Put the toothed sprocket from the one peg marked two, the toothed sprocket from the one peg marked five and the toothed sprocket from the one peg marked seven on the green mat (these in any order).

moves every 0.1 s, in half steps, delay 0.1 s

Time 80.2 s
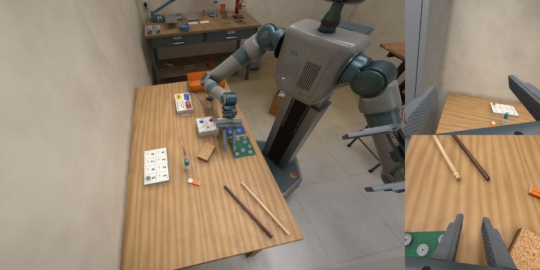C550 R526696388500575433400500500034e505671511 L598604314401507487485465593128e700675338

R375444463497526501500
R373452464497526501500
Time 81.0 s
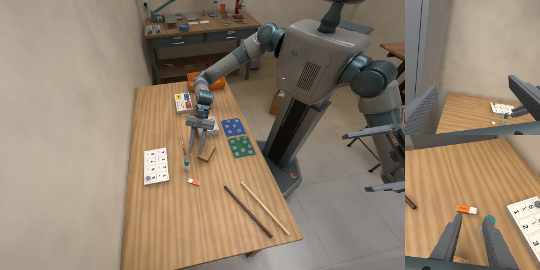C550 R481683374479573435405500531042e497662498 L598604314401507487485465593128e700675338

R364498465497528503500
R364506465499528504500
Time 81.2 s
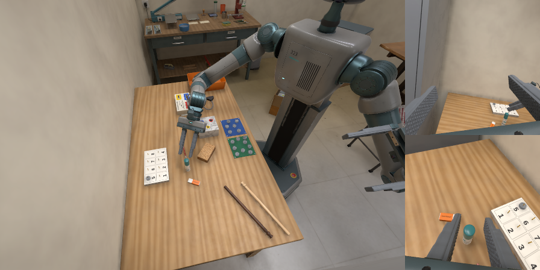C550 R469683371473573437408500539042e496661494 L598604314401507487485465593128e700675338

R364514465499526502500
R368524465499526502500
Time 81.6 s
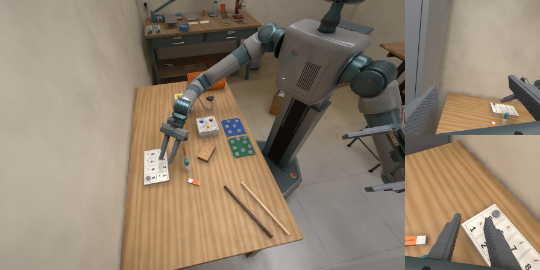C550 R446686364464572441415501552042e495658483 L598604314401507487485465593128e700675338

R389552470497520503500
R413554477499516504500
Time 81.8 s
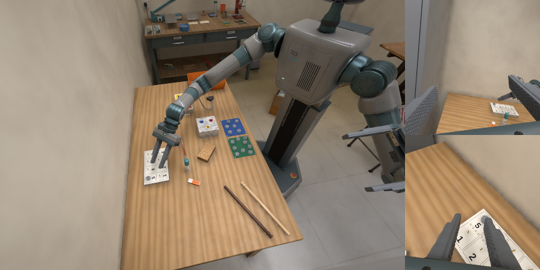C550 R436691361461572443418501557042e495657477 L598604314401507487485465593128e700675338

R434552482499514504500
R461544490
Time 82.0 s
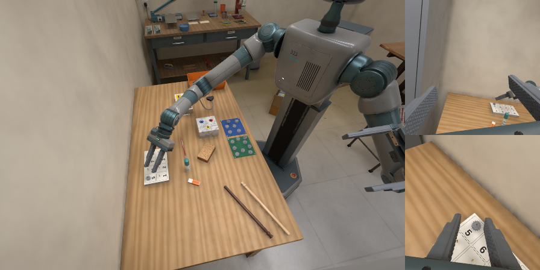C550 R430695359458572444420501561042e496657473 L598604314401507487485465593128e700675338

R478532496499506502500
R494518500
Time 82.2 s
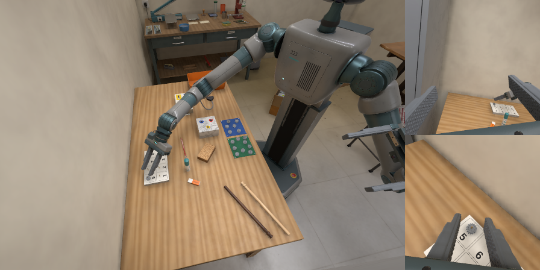C550 R427699359457571445422500562042e497657471 L598604314401507487485465593128e700675338

R499508502
R501502503
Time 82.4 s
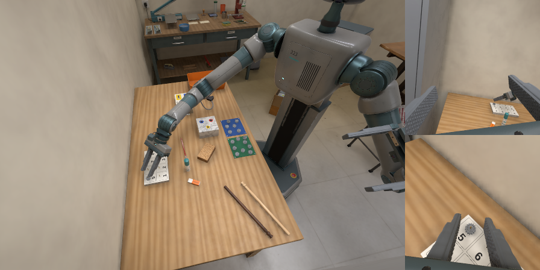C550 R427700358456571445422500563042e497657470 L598604314401507487485465593128e700675338

hold
hold
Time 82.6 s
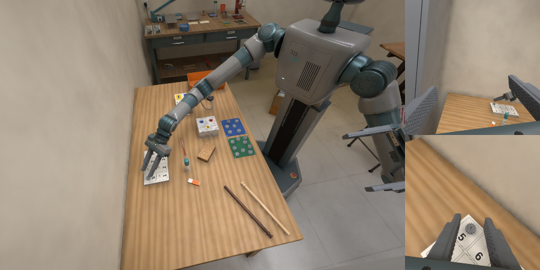C550 R427700358456571445422500563042e497657470 L598604314401507487485465593128e700675338

R498506499
R493514495500500500497
R491528490
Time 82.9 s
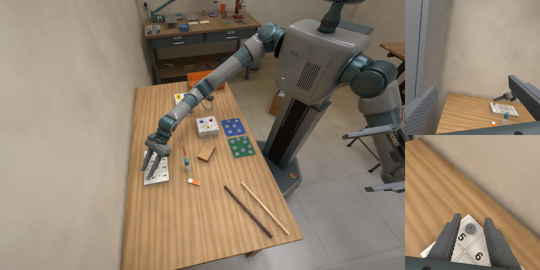C550 R427701358456571445422500563041e498657469 L598604314401507487485465593128e700675338

R491536490
R496538494
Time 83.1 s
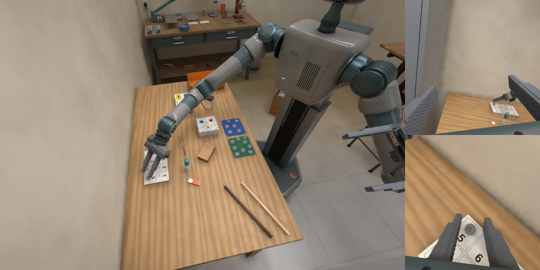C550 R426703357456571445422500563039e498657467 L598604314401507487485465593128e700675338

R498534499
R499524502
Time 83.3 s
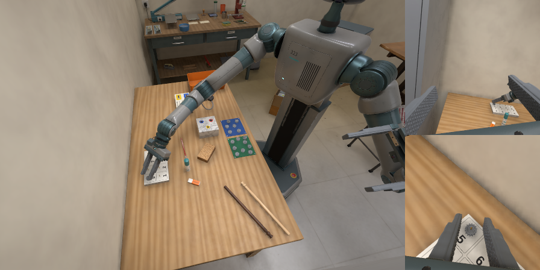C550 R425707356456571445422500563039e499658466 L598604314401507487485465593128e700675338

R499514502
hold
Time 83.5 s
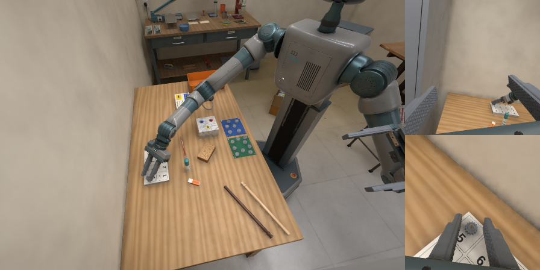C550 R425709356456571445422500563039e499658466 L598604314401507487485465593128e700675338

R501500503
hold
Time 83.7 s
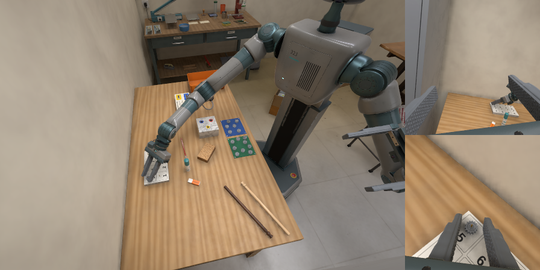C550 R425710356456571445422500563039e500658466 L598604314401507487485465593128e700675338

R501498503500500500480
hold
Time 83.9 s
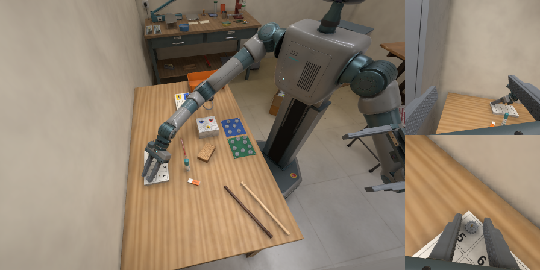C550 R425710356456571445422500563037e500659466 L598604314401507487485465593128e700675338

hold
hold
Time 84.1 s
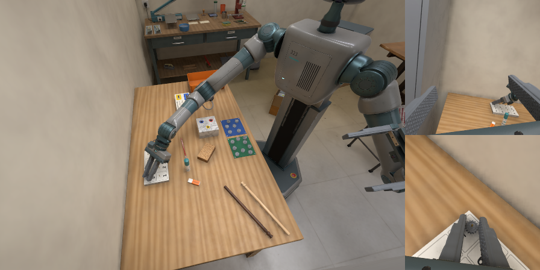C550 R425710356456571445422500563023e500658466 L598604314401507487485465593128e700675338

hold
R501492503
R501486503
R501472503
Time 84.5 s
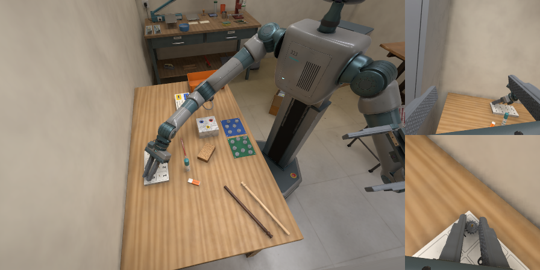C550 R425709356456571445422500563023e499658466 L598604314401507487485465593128e700675338

R501460503
R501458503
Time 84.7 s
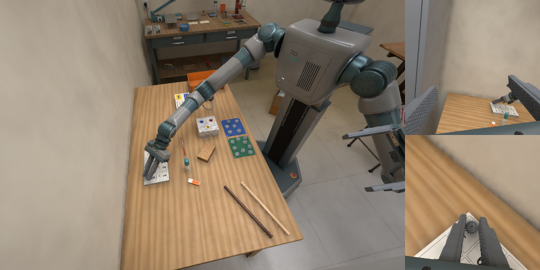C550 R425706356456571445422500563023e499658466 L598604314401507487485465593128e700675338

R501464503
R499478502
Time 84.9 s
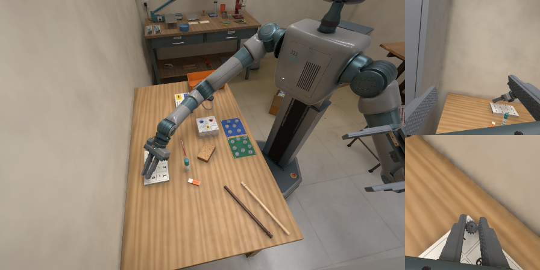C550 R425703356456571445422500563023e498657467 L598604314401507487485465593128e700675338

R499488502
hold
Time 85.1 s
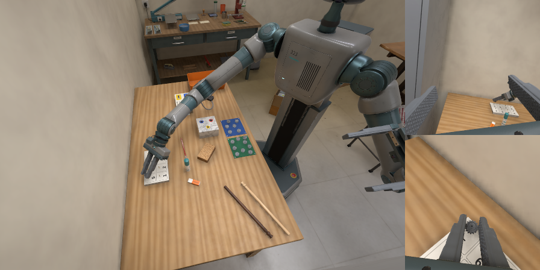C550 R425702356456571445422500563023e498656467 L598604314401507487485465593128e700675338

hold
R509490505
R520482509500498500500
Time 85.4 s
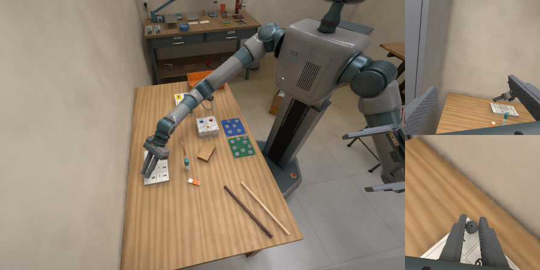C550 R425702356456571445422500563023e498656467 L598604314401507487485465593128e700675338

R541468517500494500500
R561454524500490500500
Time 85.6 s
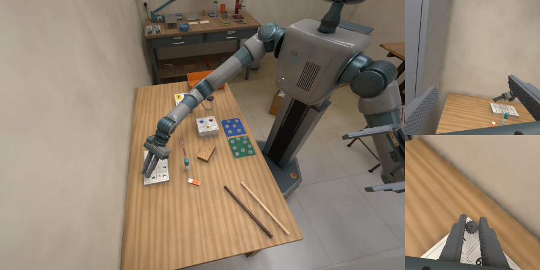C550 R427700357456571445422500562023e497657470 L598604314401507487485465593128e700675338

R584442533500486500500
R601436539500482500500
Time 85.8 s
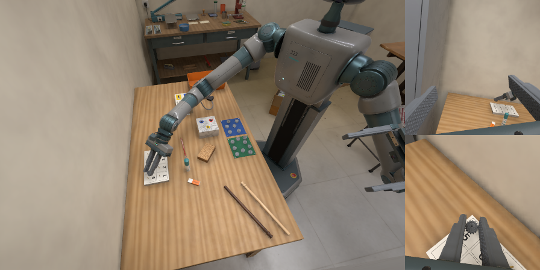C550 R432696359458571444420499560023e497658475 L598604314401507487485465593128e700675338

R611438545501480498500
R618446549501478498500
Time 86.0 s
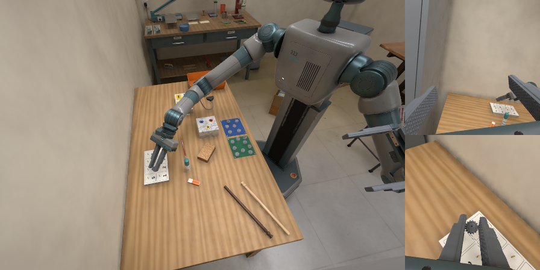C550 R441691362460571442417499556023e496659482 L598604314401507487485465593128e700675338

R621456553501476498500
R625466554501474498500
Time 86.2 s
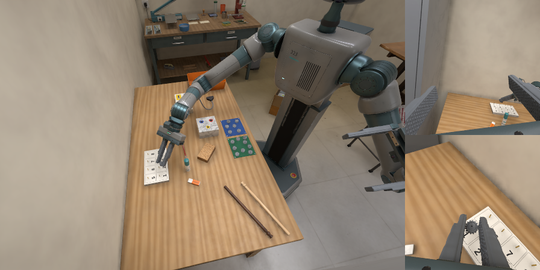C550 R451686366464571440414499551023e496660488 L598604314401507487485465593128e700675338

R628478557503474499500
R630488558503472497500
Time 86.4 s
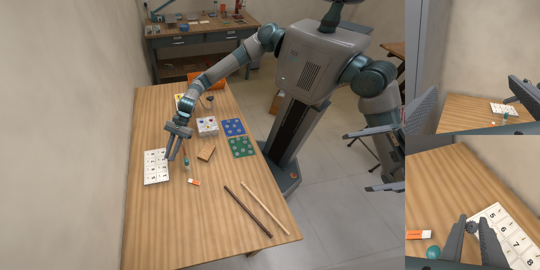C550 R461683371468571437410499544023e496661495 L598604314401507487485465593128e700675338

R630500558503472497500e505504568
R630508558503472497500e507504569
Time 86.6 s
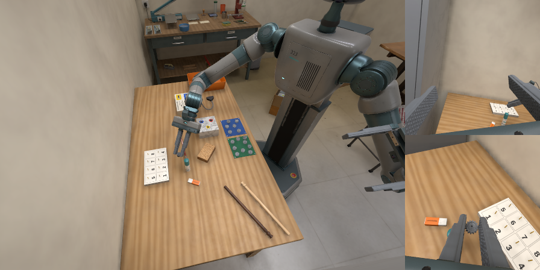C550 R472682376473572436407499537023e496661501 L598604314401507487485465593128e700675338

R630516558503472499500
R630520558501470498500
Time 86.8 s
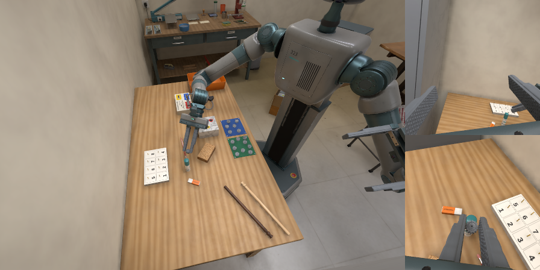C550 R483683380479572434405499530023e497662507 L598604314401507487485465593128e700675338

R631524556501470498500
R629528555501472498500
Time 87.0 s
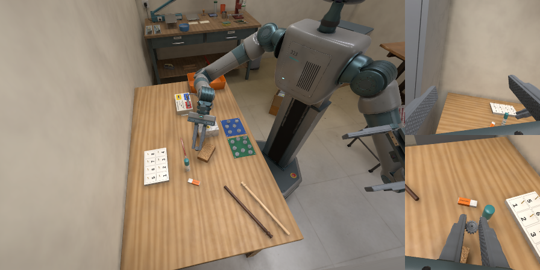C550 R494685385484573433402499522023e499663512 L598604314401507487485465593128e700675338

R630530553503472499500
R630532553503472499500
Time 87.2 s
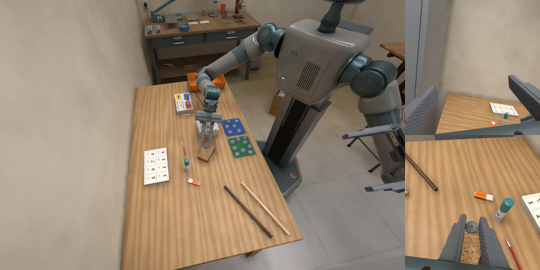C550 R505687390490573432401499514023e502665517 L598604314401507487485465593128e700675338

R630532552503472499500
R628534551501474498500e528518540
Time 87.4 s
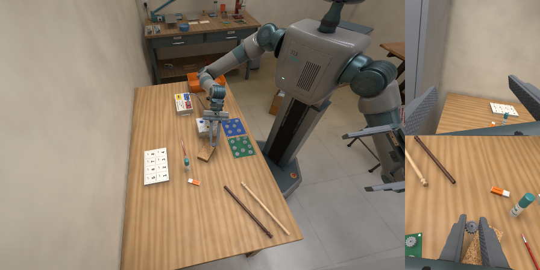C550 R516690394495573432400499506023e504667520 L598604314401507487485465593128e700675338

R626538550501476498500e532522535
R625542550501478498500e537526533
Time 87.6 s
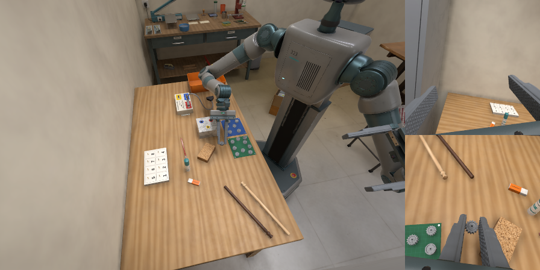C550 R527693398501573432400499498023e507668524 L598604314401507487485465593128e700675338

R620548546501480498500e542532530
R611554540501482498500e545532527
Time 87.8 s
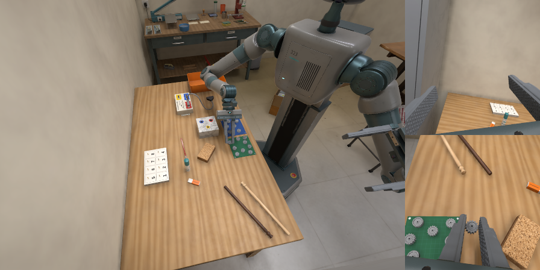C550 R538697402505574433400499492023e510671526 L598604314401507487485465593128e700675338

R588560532501484498500
R562562523503488499500
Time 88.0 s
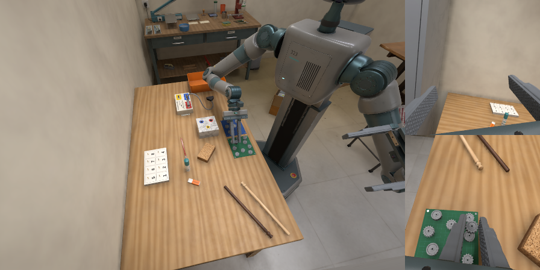C550 R547702406509574433401500487023e514674529 L598604314401507487485465593128e700675338

R535556515500492500500
R516548508500496500500
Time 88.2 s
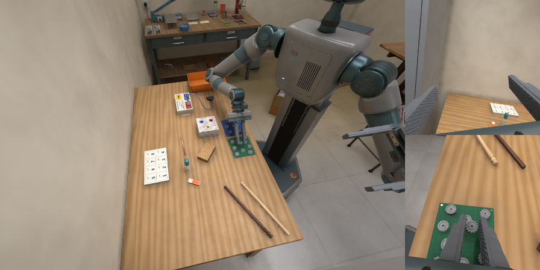C550 R552707407511574434401500483023e517676531 L598604314401507487485465593128e700675338

R507534505
R501522503500498500510
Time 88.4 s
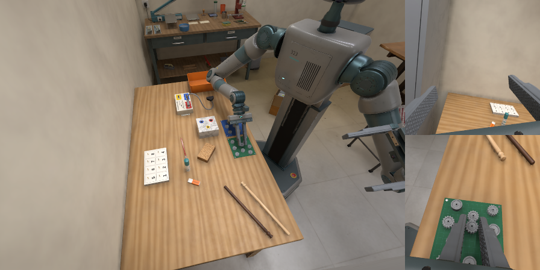C550 R553712408512574434402500482023e519676532 L598604314401507487485465593128e700675338

R501512503500500500508
R499506502
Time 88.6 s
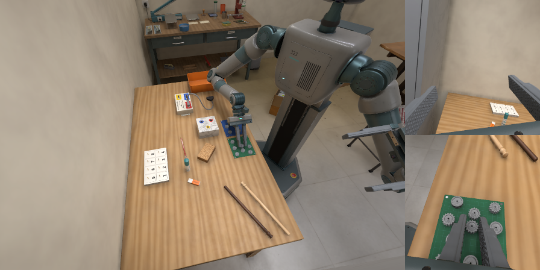C550 R553713408512574434402500482033e519676532 L598604314401507487485465593128e700675338

hold
hold
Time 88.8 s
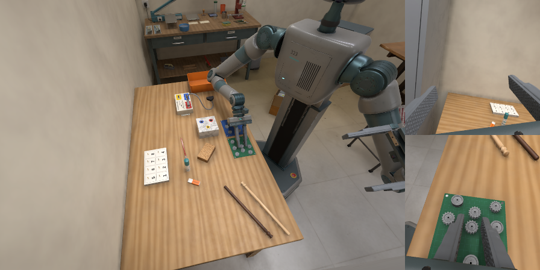C550 R553714408512574434402500482031e519677533 L598604314401507487485465593128e700675338

hold
R500492500
R500484500
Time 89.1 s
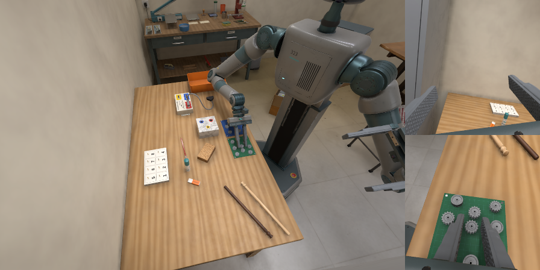C550 R553714408512574434402500482031e519677532 L598604314401507487485465593128e700675338

R497468501
R495452502500500500524
